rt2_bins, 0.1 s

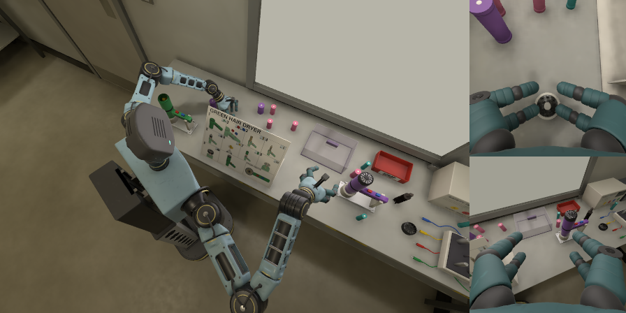R 460 -394 1172, 82 0 -58, 1 -100 0, 74, tips 19 -45 131, 19 45 131, -19 45 131, -19 -45 131. L 541 208 832, 26 -54 -80, -90 -44 0, 21, tips 18 19 109, 19 -19 109, -19 -19 109, -19 19 109. Base. Camera 60 -413 1997, 25 33 -91, 77 -64 -2

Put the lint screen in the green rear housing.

0 128 128 128 128 128 128 85 128 128 128 128 128 128 128 128 128 128 128 128 128 128 126 128 128 128 206 128 128 128 128 128 128 128 128 128 128 128 128 128 128 128
